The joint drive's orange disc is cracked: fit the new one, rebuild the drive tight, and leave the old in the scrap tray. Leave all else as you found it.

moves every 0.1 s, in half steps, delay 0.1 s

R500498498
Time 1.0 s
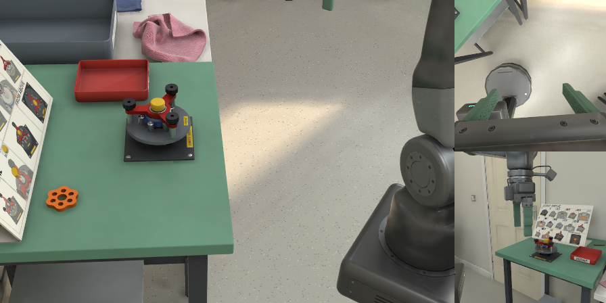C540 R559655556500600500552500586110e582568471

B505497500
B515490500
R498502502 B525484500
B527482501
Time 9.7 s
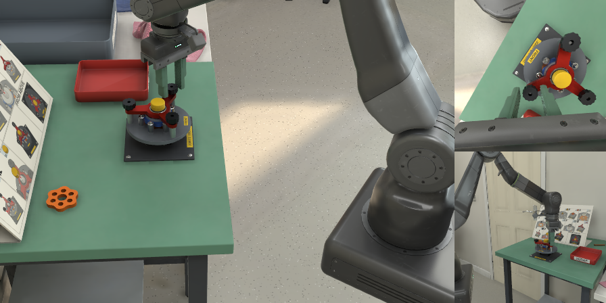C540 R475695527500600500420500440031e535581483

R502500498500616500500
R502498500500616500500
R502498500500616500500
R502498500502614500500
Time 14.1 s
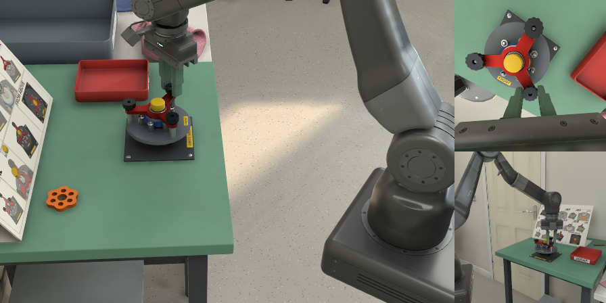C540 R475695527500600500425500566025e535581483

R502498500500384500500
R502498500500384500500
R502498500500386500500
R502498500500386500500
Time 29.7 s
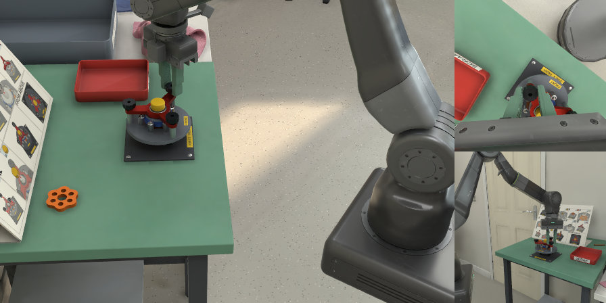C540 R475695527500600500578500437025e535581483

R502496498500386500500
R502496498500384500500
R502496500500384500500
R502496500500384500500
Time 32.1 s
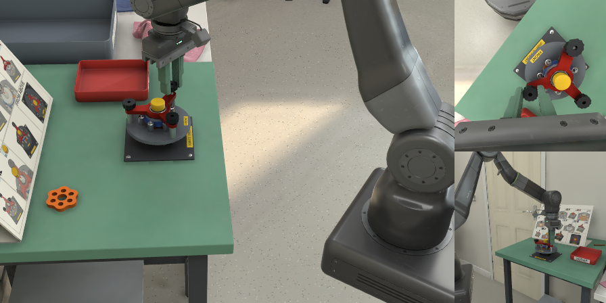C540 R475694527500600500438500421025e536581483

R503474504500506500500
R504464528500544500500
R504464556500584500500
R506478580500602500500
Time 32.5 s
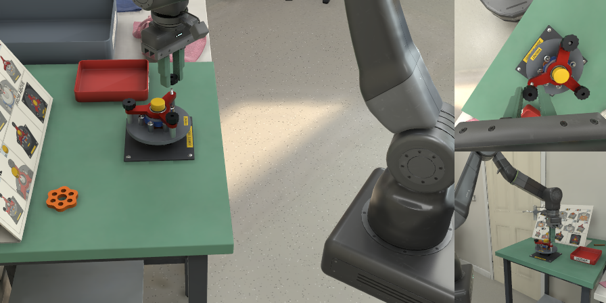C540 R475689529500600500427500431025e537580483

R508494592500608500500
R508504598500610500500
R508512596502612500500
R507532588502612500500
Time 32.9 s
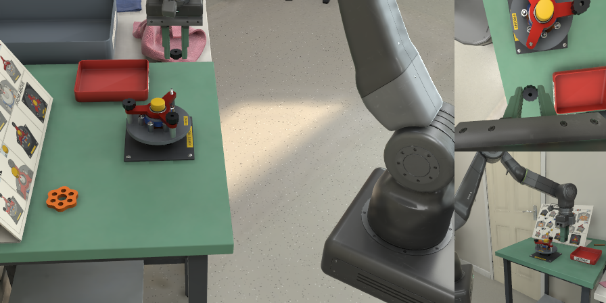C540 R476687549500600499400500506025e535584493

R507554574502610500500
R504574552502610500500
R502584528502608500500
R501580510500596500500
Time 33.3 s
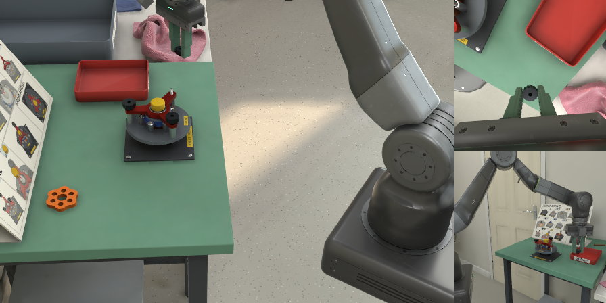C540 R477698565500600500439501580025e529593505

R502566502500576502500
R502544500502542502500
R502526498502514500510
R502514498500502500500
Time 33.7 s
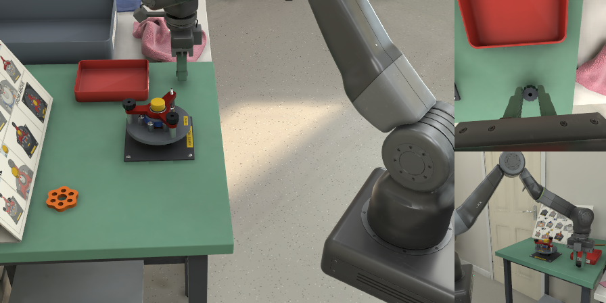C540 R477714567500600500492500600025e524600510

R502506498
hold
R500498498
hold
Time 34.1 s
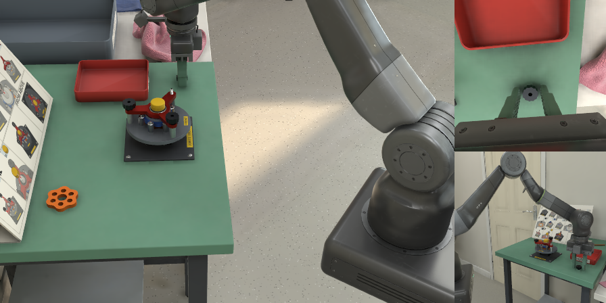C540 R477716567500600500492500600035e524600510

hold
hold
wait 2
R502484500
R502466498500506500500
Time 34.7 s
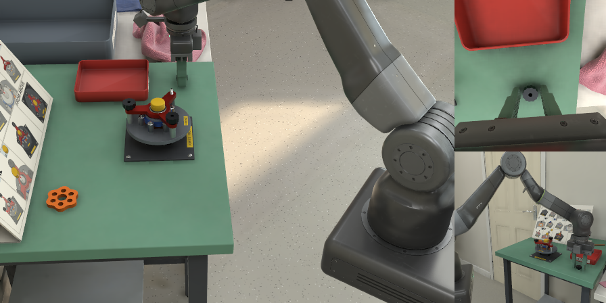C540 R477715567500600500492500600035e524600510

R501442496500540500500
R501422490500578500500
R500414476500598500500
R502418459500606500500
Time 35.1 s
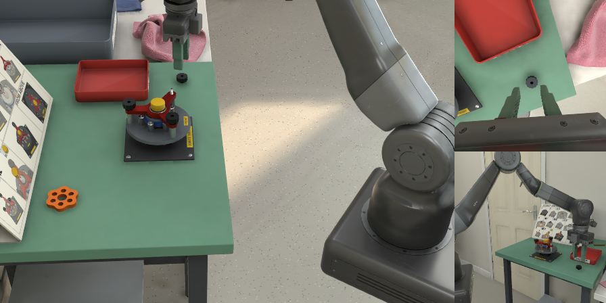C540 R477699565500600500541500591035e530592504

R501432439500608500500
R500450421500608500500
R501472409498608500500
R500486405498606500500
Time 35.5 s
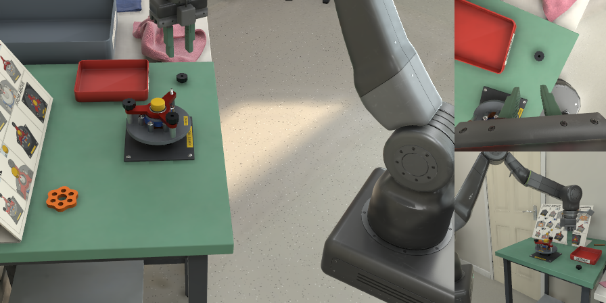C540 R477688551500600501591500541035e535585496

R500494405500606500500
R500498405500608500500
R502498403498608500500
R500498403498608500500
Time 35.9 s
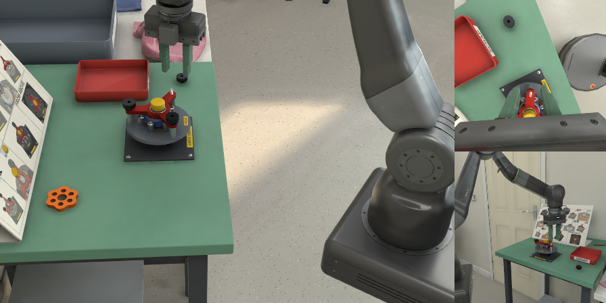C540 R477687530500600500592500461035e539579484

R500498405500608500500
R500500407500606500500
R502508417500598500500
R502516435500584500500
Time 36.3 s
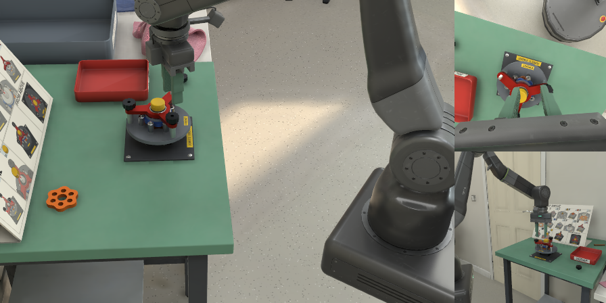C540 R477688507501600501526500404035e543575472

R503524463498550502500
R502528490498518502500
R502526500
R502522500500500500482
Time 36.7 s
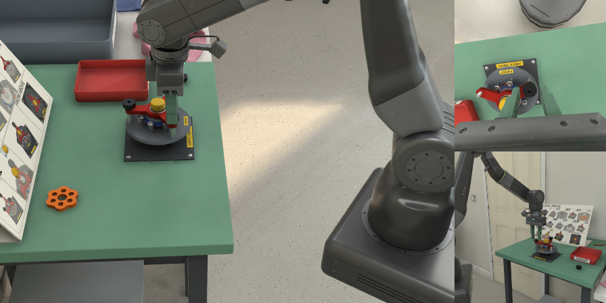C540 R477693502500600500504500400035e542575471

R502512500
hold
hold
hold
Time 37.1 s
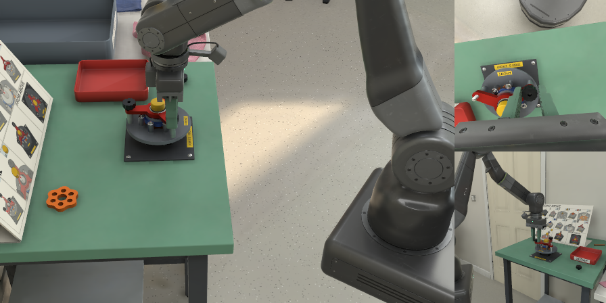C540 R477696502500600500504500400025e540576471

hold
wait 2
R502498500500450500500
R502498500500402500500
R502498500500386500500
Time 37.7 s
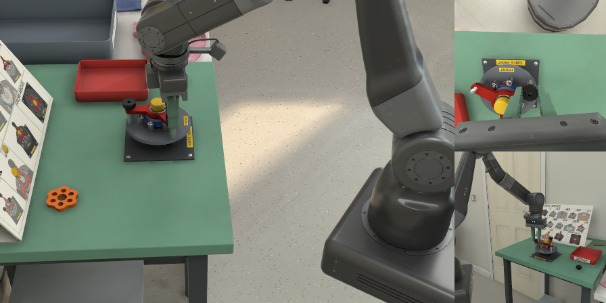C540 R477696502500600500530500405025e540576472

R502498500500386500500
R502498500500386500500
R502498500500384500500
R502498500500384500500
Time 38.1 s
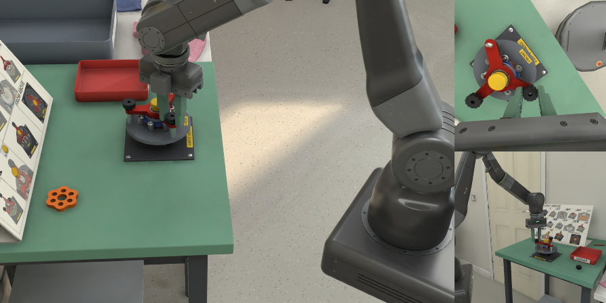C540 R477696502500600500593500462025e540576472

R502498500500384500500
R502498500500384500500
R502498500500386500500
R502498500500386500500
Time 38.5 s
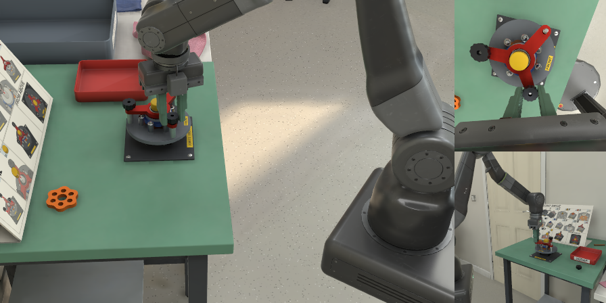C540 R477696502500600500588500548025e540576472

R502498500500384500500
R502498500500384500500
R502498500500386500500
R502498500500386500500
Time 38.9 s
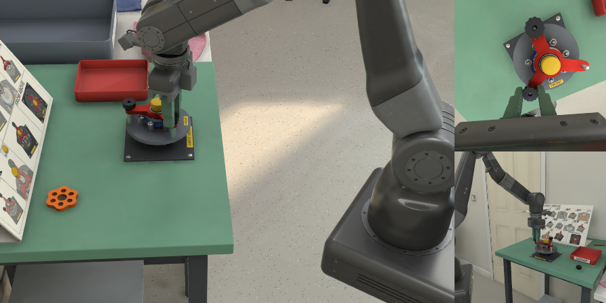C540 R477696502500600500518500598025e540576472

R502498500500384500500
R502498500500384500500
R502498500500386500500
R502498500500386500500
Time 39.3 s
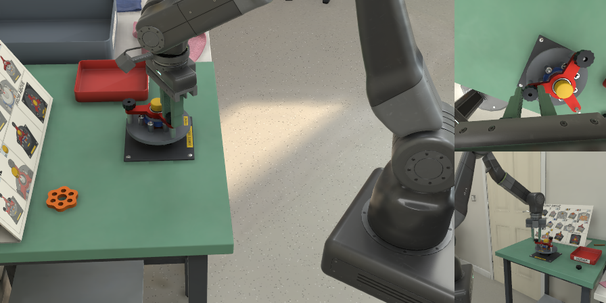C540 R477695502500600500428500569025e540576472

R502498500500384500500
R502498500500384500500
R502498500500384500500
R502498500500384500500
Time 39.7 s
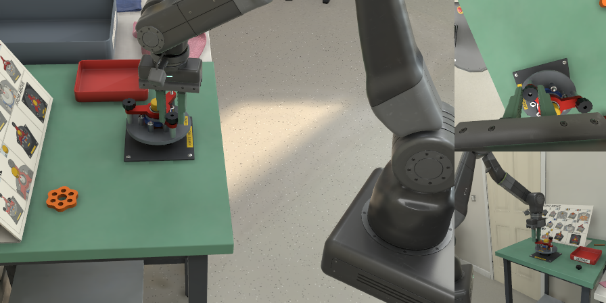C540 R477695502500600500400500498025e540576472

R502498500500386500510
R502498500500386500506
R502498500500400500500
R502498500500482500500
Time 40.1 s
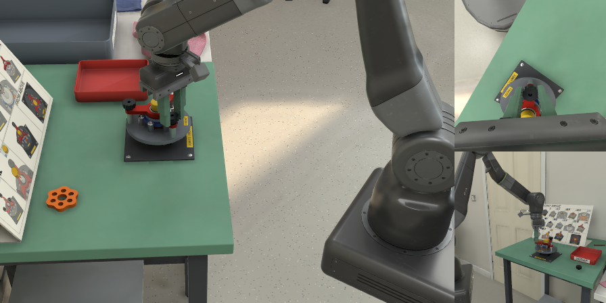C540 R477695502500600500443500418035e540576472

R502498500500570500500
R502498500500610500500
R502498500500616500500
R502498500500616500500
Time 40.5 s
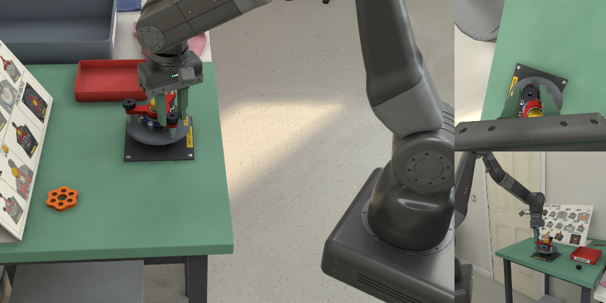C540 R477695502500600500407500463031e540576472

R502498500500616500500
R502500500500614500500
R502500500500614500500
R504498499500616500500
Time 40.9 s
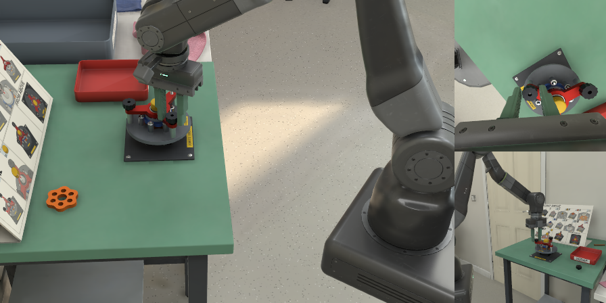C540 R477695502500600500412500548031e540576472

R502498500500616500500
R502498500500614500500
R502500500500614500500
R502500500500614500500
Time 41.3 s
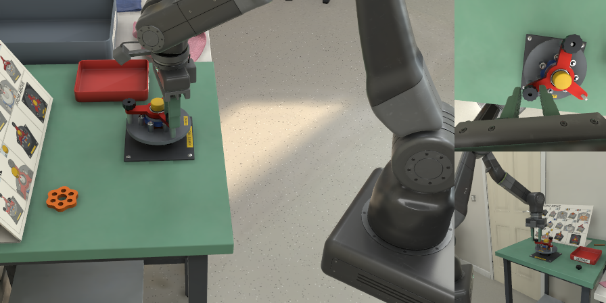C540 R477695502500600500482500598031e540576472

R502498498500616500500
R502498498500616500500
R502498500500614500500
R502498502500614500500
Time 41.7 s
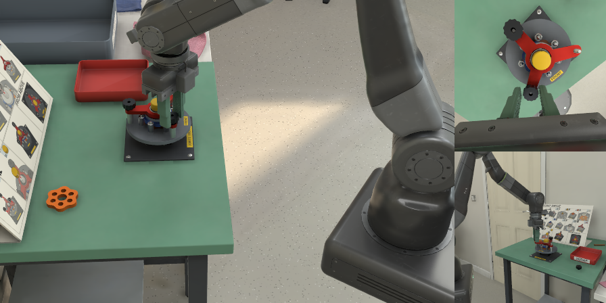C540 R477695502500600500573500569031e540576471

R502498500500616500500
R502500500500616500500
R502500500500614500500
R502498500500614500500
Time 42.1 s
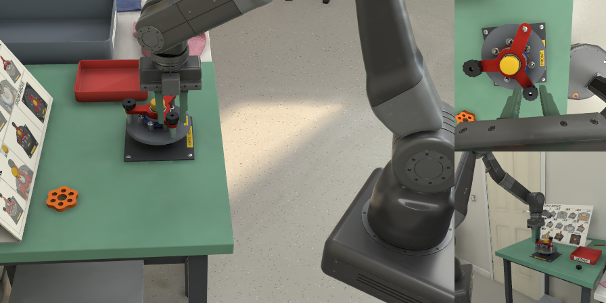C540 R477695502500600500599500487031e540576472

R502498500500616500500
R502498500500616500500
R502500500500614500489
R502500500502614500500
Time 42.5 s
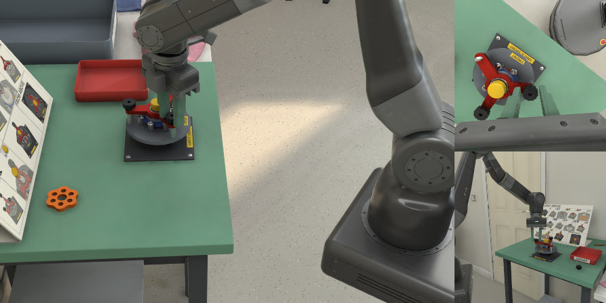C540 R477695502501600500562499421031e540576472

R504498499502600500500
R504498499500518502500
R502498500500430502500
R502498500500390500500
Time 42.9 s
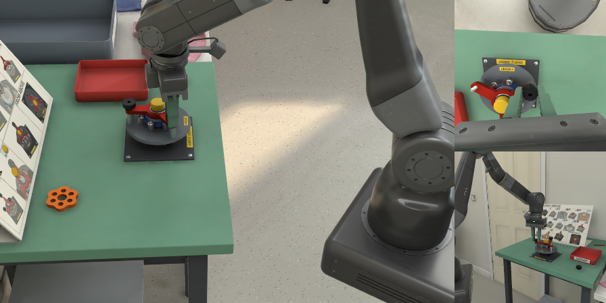C540 R477695502500600500529500404025e540576472

R502498500500384500500
R502498500500384500500
R502498500500384500500
R502498500500386500500
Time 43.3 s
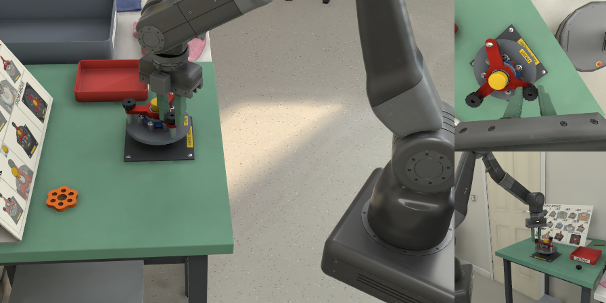C540 R477695502500600500596500473025e540576471

R502498500500386500500
R502498500500384500500
R502498500500384500500
R502498500500384500500
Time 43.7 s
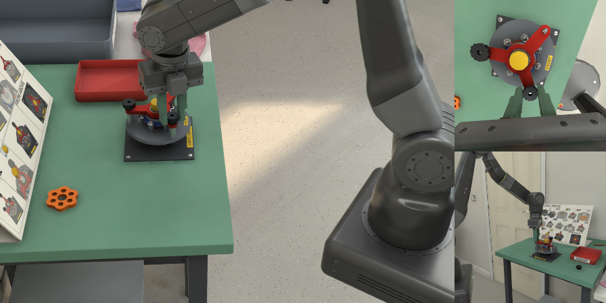C540 R477695502500600500582500557025e540576471

R502498500500384500500
R502498500500386500500
R502498500500386500500
R502498500500384500500
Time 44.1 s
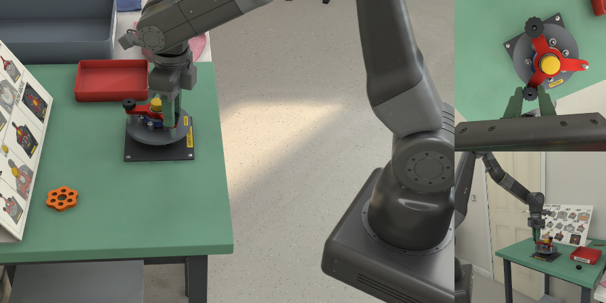C540 R477695502500600500519500598025e540576471

R502498500500384500500
R502498498500386500500
R502498498500386500500
R502498498500384500500
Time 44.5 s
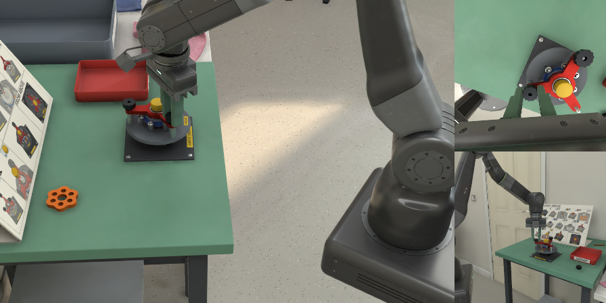C540 R477695502500600500436500577025e540576472

R502498498500384500500
R502498498500386500500
R502498498500386500500
R502498498500384500500
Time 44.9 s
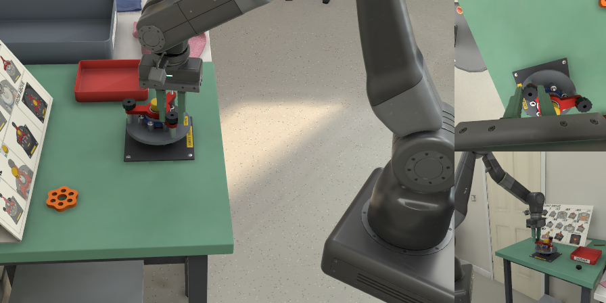C540 R477695502500600500401500488025e540576472

R502498498500384500500
R502498498500384500500
R502498498500392500510
R502498498500434500507
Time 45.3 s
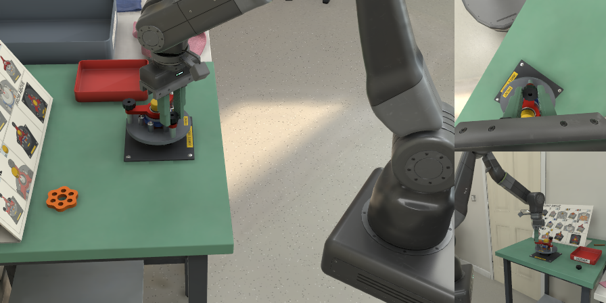C540 R477695502500600500445500416025e540576472

hold
R502498498500498500500
hold
hold
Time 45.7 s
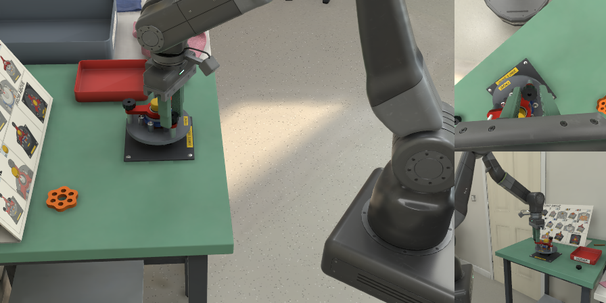C540 R477695502500600500454500411032e540576471

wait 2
R504498501500548500500
R504498501500598500500
R502498500500614500500
R502500498500616500500
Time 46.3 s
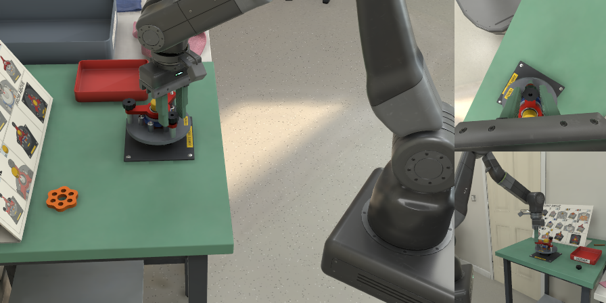C540 R477695502500600500418500443032e540576472

R502500500500616500500
R502498500500614500500
R502498500500614500500
R502498500500616500500
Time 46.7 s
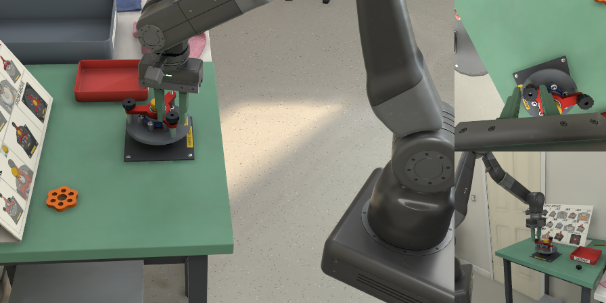C540 R477695502500600500407500538032e540576472

R502498500500616500500
R502498500500614500500
R502500500500614500500
R502500500500616500500
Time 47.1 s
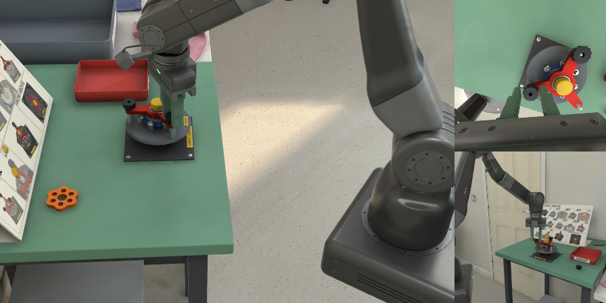C540 R477695502500600500460500592032e540576471

R502498500500616500500
R502498500500614500500
R502498500500614500500
R502498500500616500500
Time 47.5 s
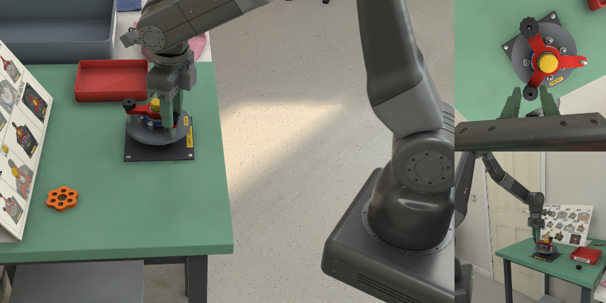C540 R477695502500600500546500589032e540576471

R502498500500616500500
R502500500500614500500
R502500500500614500500
R502498500500614500500
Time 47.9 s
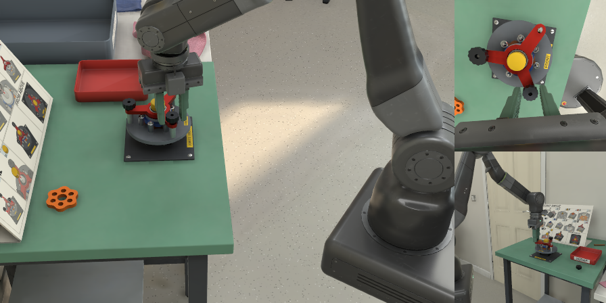C540 R477695502501600500598499520032e540576471

R502498500500616502500
R502500500500616502500
R502498500500614500500
R502498500500614500489
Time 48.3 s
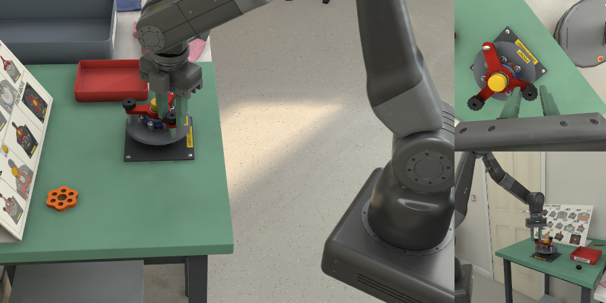C540 R477695502500600500578500437032e540576471

R502500500500616500500
R502500500500600500500
R502498500500516500500
R502498500500428500500
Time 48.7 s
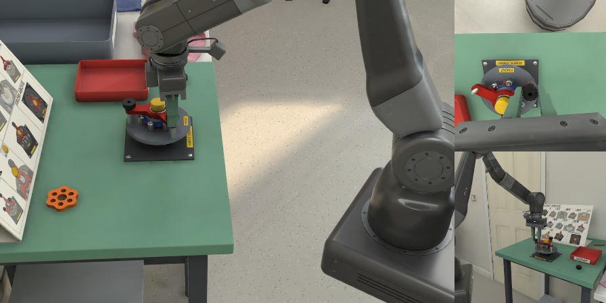C540 R477695502500600500522500402025e540576472

R502498500500392500500
R502498500500386500494
R502498500500384500500
R502498500500384500500
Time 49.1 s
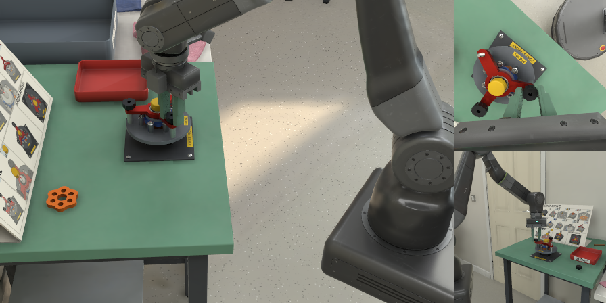C540 R477695502500600500582500443025e540576471

R502498500500384500500
R502498500498386500500
R502498500498386500500
R502498500500384500500
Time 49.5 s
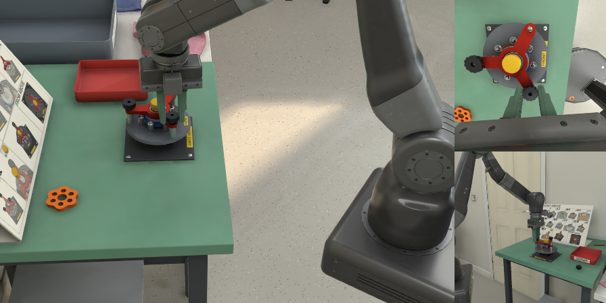C540 R477695502500600500596500527025e540576471

R502498500500384500500
R502498500500386500500
R502498500500386500500
R502498500500384500500
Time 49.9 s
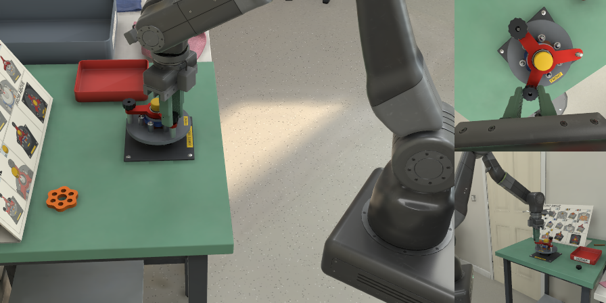C540 R477695502500600500540500592025e540576471

R500498500500384500500
R500498500500384500500
R502498498500386500500
R502498498500386500500
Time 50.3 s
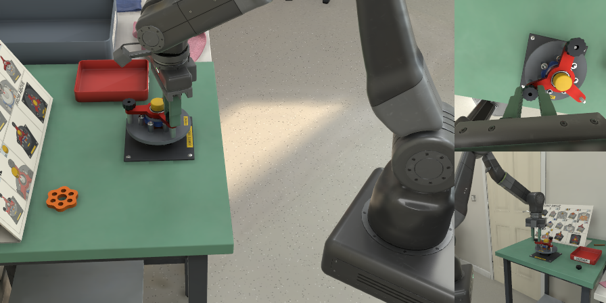C540 R477695502500600500454500589025e540576471

R502498498498384500500
R502498498498384500500
R502498498500386500500
R502498498500386500500
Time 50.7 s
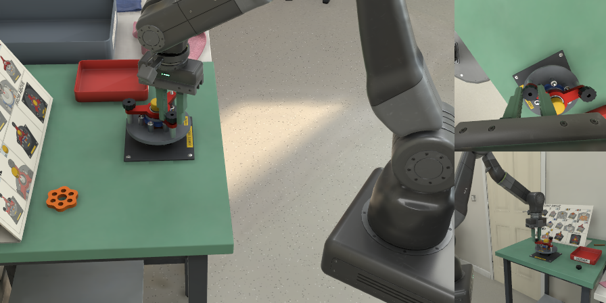C540 R477695502500600500402500520025e540576471

R502498498500384500500
R502498498500384500510
R502498498500386500506
R502498498500402500500
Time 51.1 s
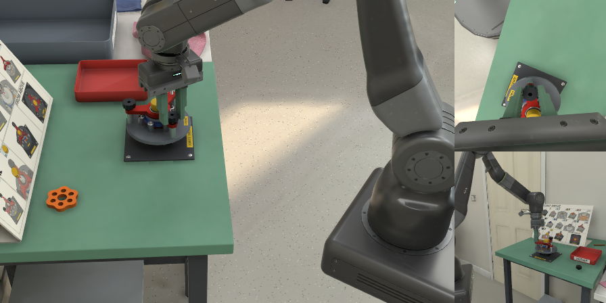C540 R477695502500600500430500429025e540576471

R502498498500482500500
R502498500500570500500
R502498500500608500500
R502498500500616500500
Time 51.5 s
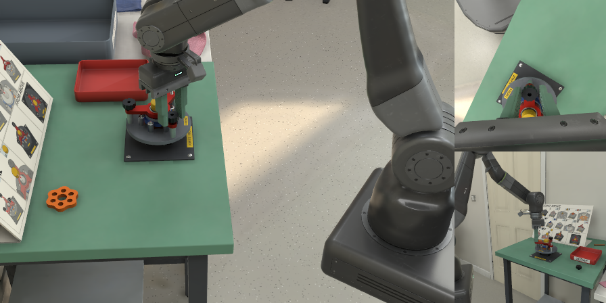C540 R477695502500600500412500452031e540576471

R502500500500616500500
R504500499500614500500
R504498499500614500500
R502498500500616500500
